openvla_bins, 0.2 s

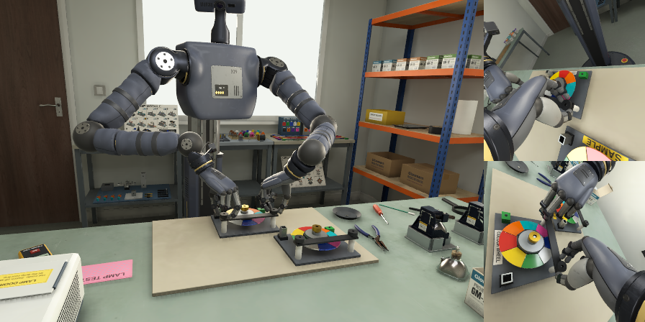R -52 151 884, -3 97 24, 92 12 -36, 29, tips 15 25 124, 23 70 125, 6 69 125, -10 40 66, -21 39 59. L 101 146 927, -3 97 25, 85 16 -50, 23, tips 16 -29 124, 23 -68 125, 6 -68 125, -10 -40 65, -22 -39 59. Base. Camera 444, 3 -97 -24

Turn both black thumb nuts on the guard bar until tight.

128 128 128 128 128 128 49 129 139 126 128 123 127 128 124 127 128 128 126 128 129 127 128 128 128 128 128 128 78 128 127 128 128 129 128 128 129 128 128 128 128 128 128 128 128 128 128
